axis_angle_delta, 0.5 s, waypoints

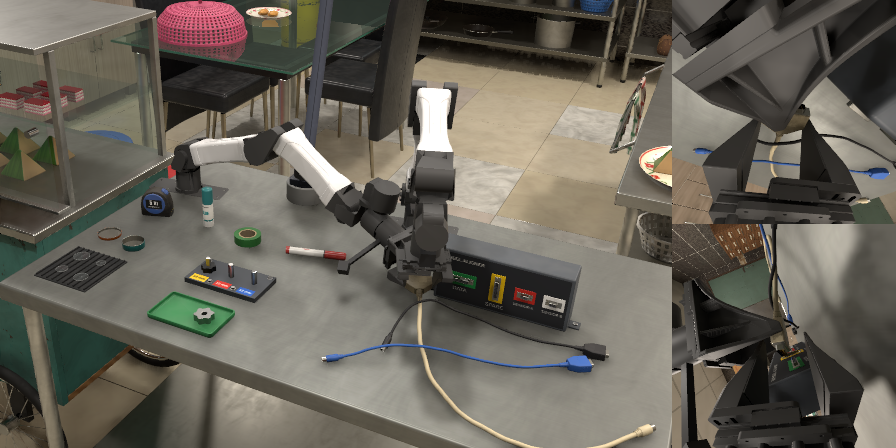R 391 357 62, 57 79 -20, -23 -9 -97, 50. L 404 373 68, 3 -1 -100, -26 96 -2, 52. Camera 1704 572 887, -85 -24 -47, -29 96 3

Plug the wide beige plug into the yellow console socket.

right position: 0.4 0.3 0.1; rotation: 0.60 -0.48 0.64 0.5; gripper: 4.8
left position: 0.0 0.0 0.0; gripper: 4.2
